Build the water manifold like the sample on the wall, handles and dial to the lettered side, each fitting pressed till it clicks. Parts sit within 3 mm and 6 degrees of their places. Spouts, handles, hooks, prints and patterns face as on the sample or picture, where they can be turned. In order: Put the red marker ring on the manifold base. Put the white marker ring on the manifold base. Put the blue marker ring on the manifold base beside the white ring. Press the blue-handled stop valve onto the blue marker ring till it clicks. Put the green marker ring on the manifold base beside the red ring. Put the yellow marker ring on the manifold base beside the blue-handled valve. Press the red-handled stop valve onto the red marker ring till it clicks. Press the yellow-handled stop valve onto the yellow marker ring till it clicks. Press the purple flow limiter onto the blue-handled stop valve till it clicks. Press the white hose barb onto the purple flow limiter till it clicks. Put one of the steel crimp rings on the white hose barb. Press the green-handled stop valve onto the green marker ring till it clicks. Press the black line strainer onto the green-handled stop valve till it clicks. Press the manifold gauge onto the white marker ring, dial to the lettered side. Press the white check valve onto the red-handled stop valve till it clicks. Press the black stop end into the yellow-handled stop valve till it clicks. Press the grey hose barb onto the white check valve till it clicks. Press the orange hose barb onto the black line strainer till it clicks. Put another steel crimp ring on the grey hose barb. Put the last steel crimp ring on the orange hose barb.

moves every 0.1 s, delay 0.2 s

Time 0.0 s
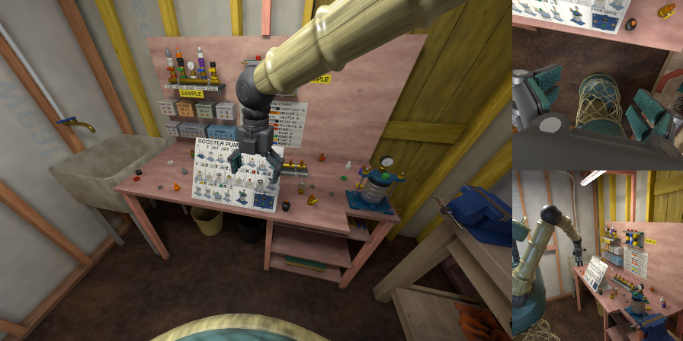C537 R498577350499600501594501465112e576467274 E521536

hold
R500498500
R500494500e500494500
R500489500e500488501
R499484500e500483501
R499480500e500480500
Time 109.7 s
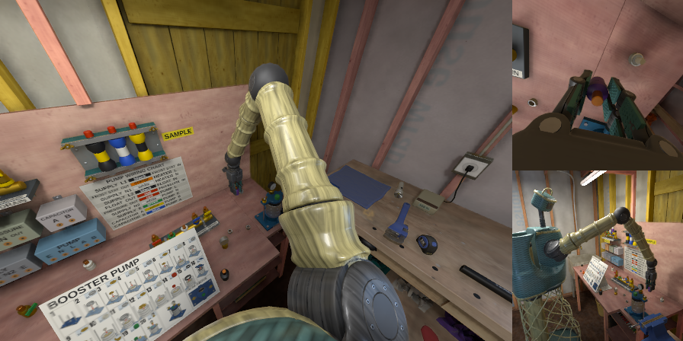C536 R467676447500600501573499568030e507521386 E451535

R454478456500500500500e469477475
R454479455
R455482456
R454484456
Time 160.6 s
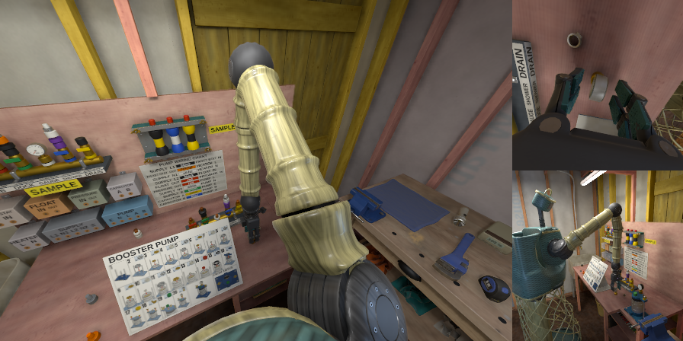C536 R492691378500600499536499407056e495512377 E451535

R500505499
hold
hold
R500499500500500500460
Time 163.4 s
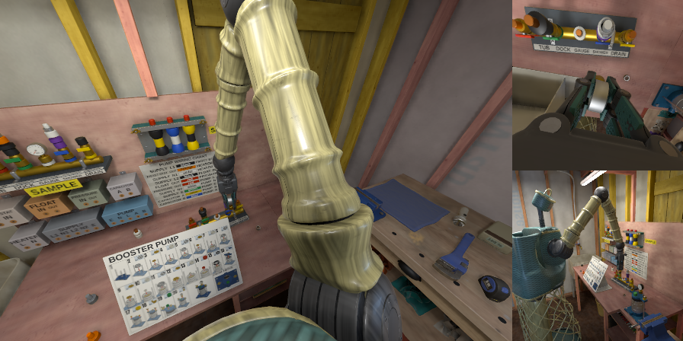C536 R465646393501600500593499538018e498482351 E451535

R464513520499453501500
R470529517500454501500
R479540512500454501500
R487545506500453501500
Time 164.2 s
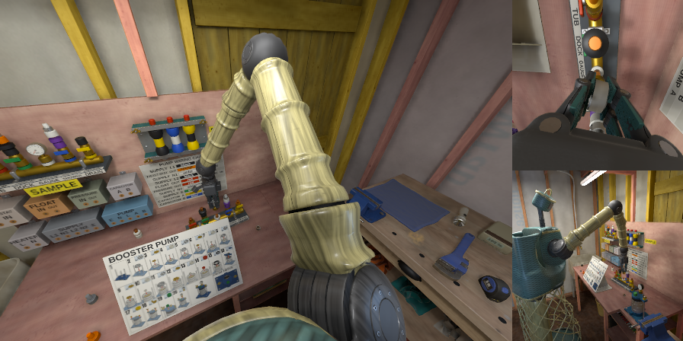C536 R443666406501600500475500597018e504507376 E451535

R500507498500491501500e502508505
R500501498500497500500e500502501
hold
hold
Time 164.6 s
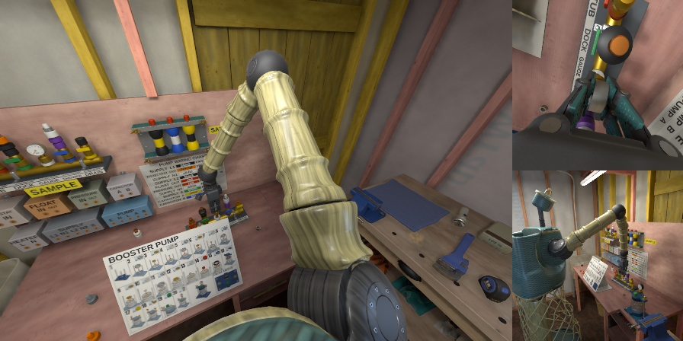C536 R443672406500600500451500587018e506515382 E451535

R501503499
R501505499
R501506499
R500506499
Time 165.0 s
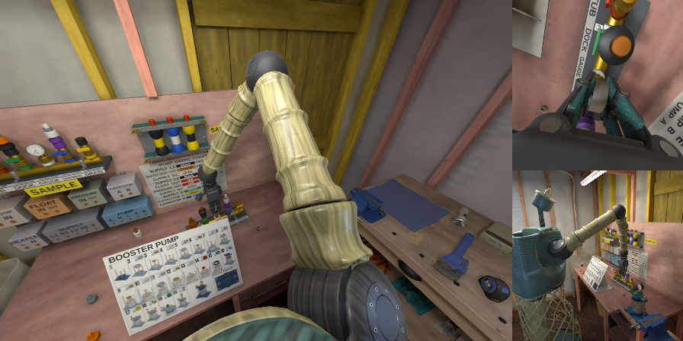C536 R443673406500600500451500587018e506516382 E451535

R500506499
R500506500
R500507500
R500509499
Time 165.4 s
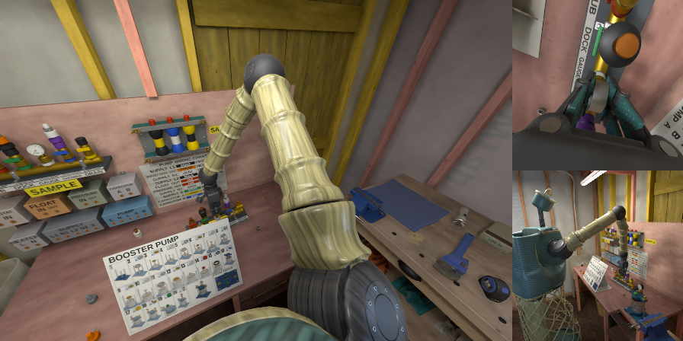C536 R443676405500600500451500587018e504517383 E451535

R500510499
R500510500
R500513500
R500516500
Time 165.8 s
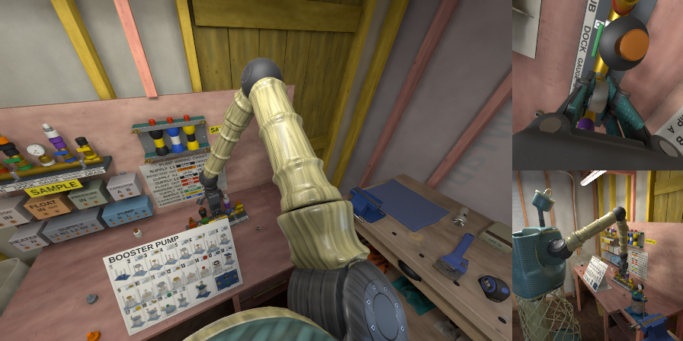C536 R443679406500600500451500587019e503520384 E451535

R500518500
R500519500
hold
hold
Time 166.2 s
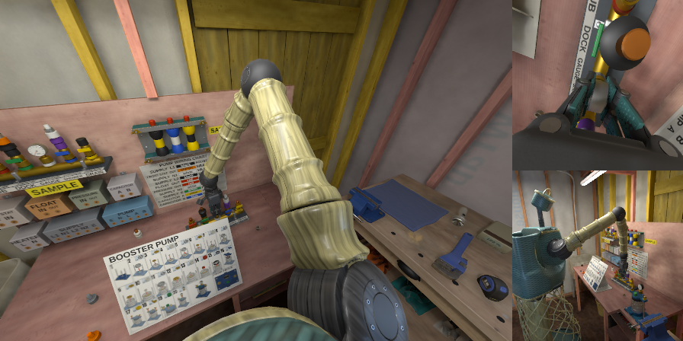C536 R443679407500600501451499587018e502520385 E451535

R500512500
R500505500
R500501500
R499497500
hold
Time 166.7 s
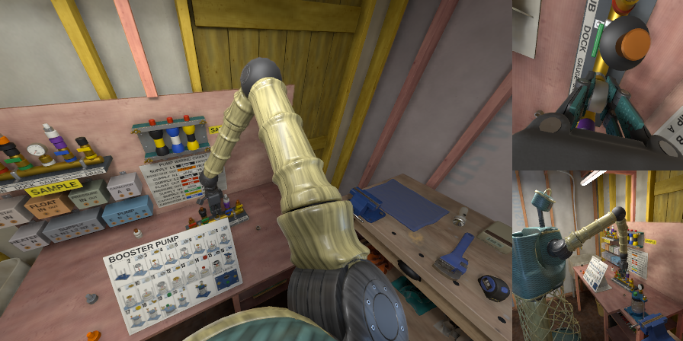C536 R443679406500600500451500587018e502519384 E451535

hold
R499497500500500500537
hold
hold
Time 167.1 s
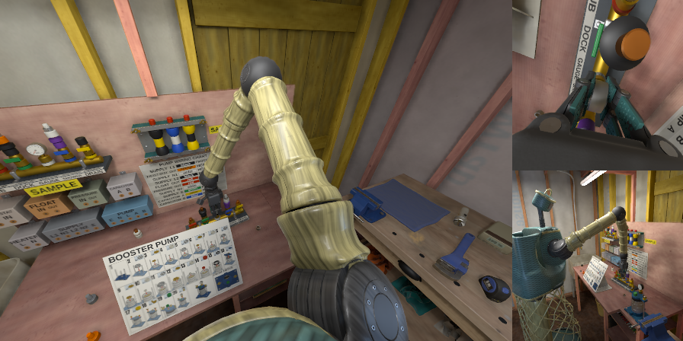C536 R443679405500600500451500587018e502519383 E451535

R500499499
hold
hold
R500496499
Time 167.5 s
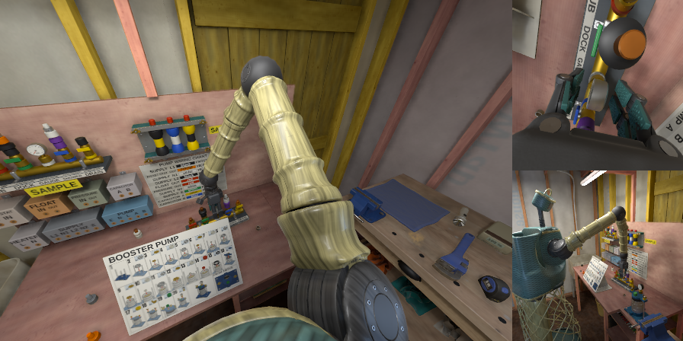C536 R443678406500600500451499587056e502519383 E451535

R500489499
R499477499
R498462499
R488454497500502500500e516475488
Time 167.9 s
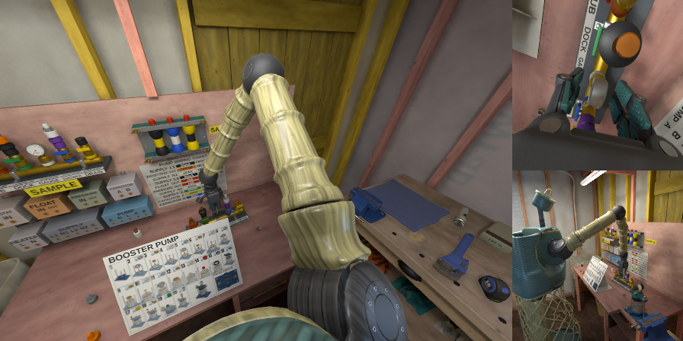C536 R443675405500600500451500587056e504517382 E451535

R472453492501507500500e500475483
R456464487502514500500
R443480484503521501500
R437495483504526503500
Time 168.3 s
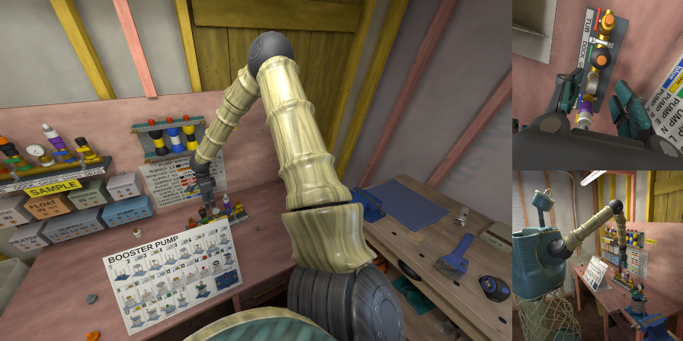C536 R434655403499600502458498591056e507506377 E451535

R436504483504528504500
R438510483504528504500
R439515483504528505500
R438518484504529506500
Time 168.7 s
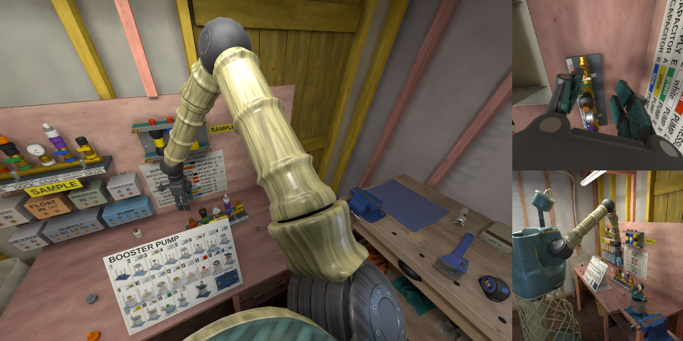C536 R408654396497600507497492600056e482502364 E451535

R439520484504529506500
R440522485504528507500
R441524485504527507500e445530463
R442526485503528508500
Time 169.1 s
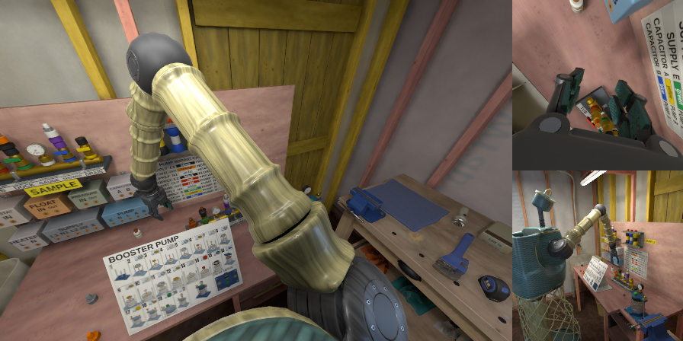C536 R381662388494599514540489591056e453509347 E451535

R442529486503528509500
R446529487503527509500
R453527490503526508500
R465522493503521508500
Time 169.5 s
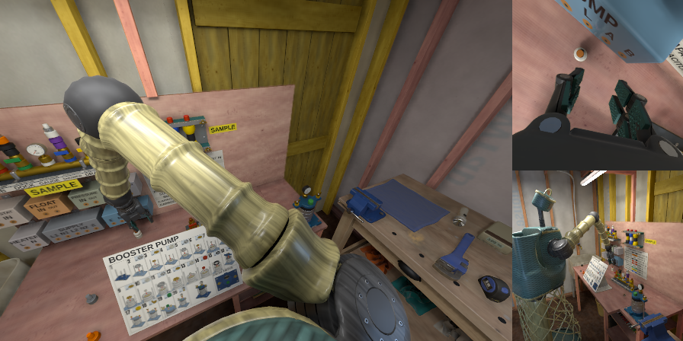C536 R355674381491597521575493566056e429524331 E451535

R479516497502514506500
R490509500501508504500
R497504502
R500501501
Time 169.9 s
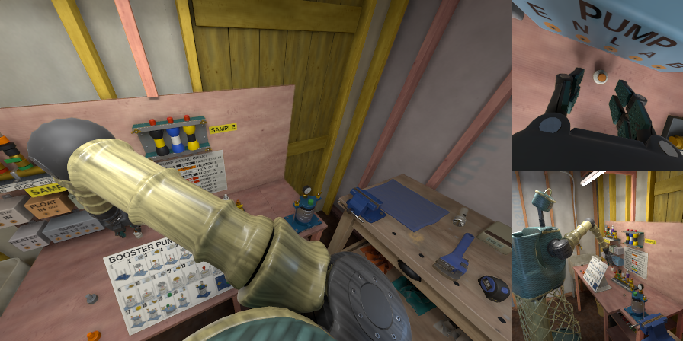C536 R342683379489596526591499542056e417539319 E451535

hold
hold
R502502504
R504507508
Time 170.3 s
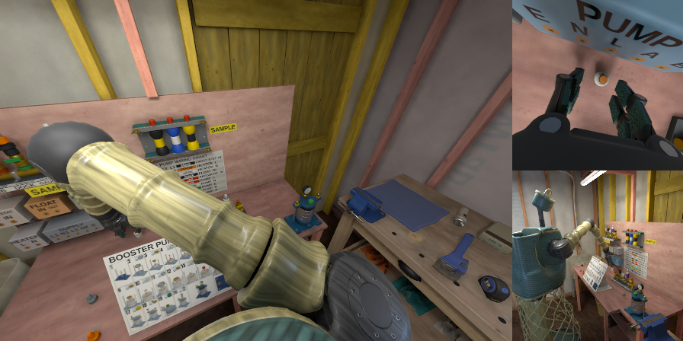C536 R341683379488596527591500541056e416540318 E451535

R502514508500501500500
R499520507
R498523506
R498521506
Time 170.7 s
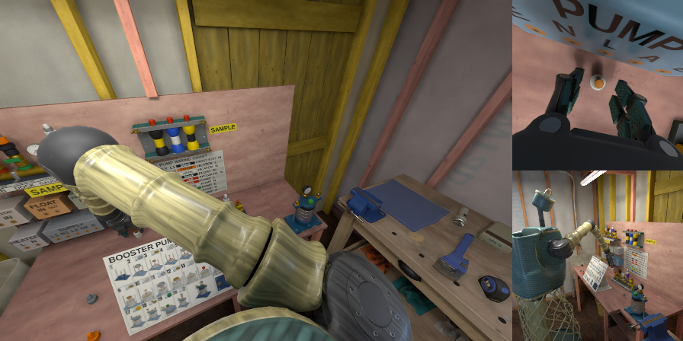C536 R342688382488596527592500540056e416543320 E451535

R499516504
R499510502
R499504501
hold
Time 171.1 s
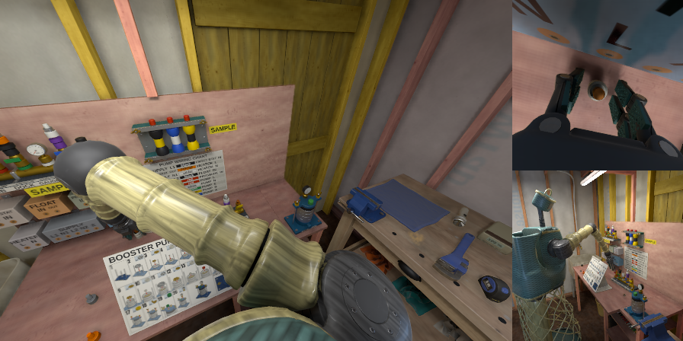C536 R341696384488596527592500540056e415552322 E451535

hold
R501499500500500500460
R500499500500500500460
R500500500500500500460
R500500500500500500460
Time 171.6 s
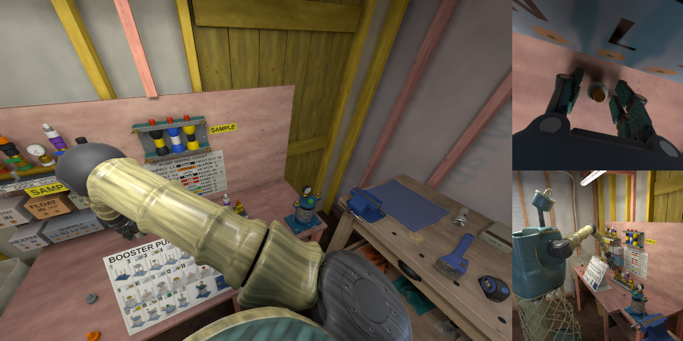C536 R341697384488596527592500540056e414553323 E451535

R500500500500500500490
R500500500500500500490
R501499499500500500490
R502494498
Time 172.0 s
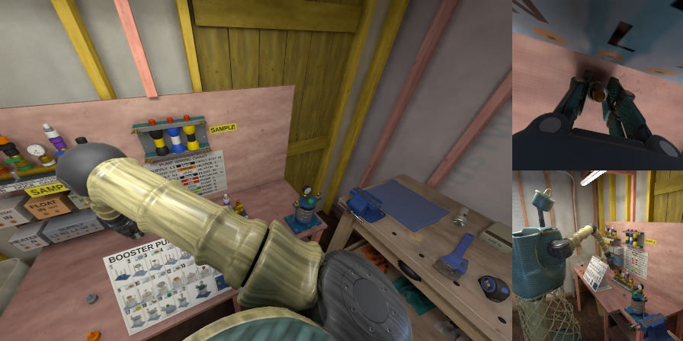C536 R341697384488596527592500540028e414553323 E451535

R505486497
R518477498500501500500
R534471499499504500500
R546467500498511500500
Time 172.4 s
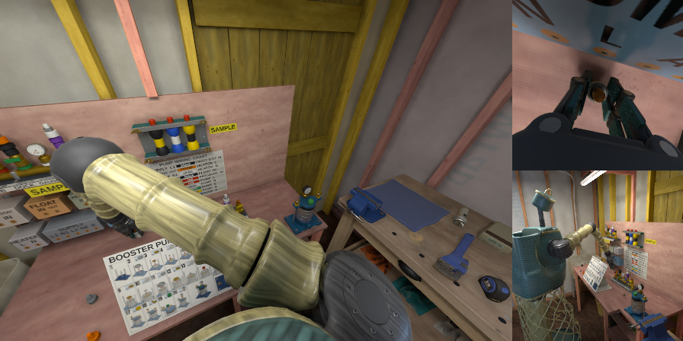C536 R342694383488596527592500540028e415550322 E451535

R553465501498518499500
R556466502498523498500
R557467502498526498500
R558469503498527499500
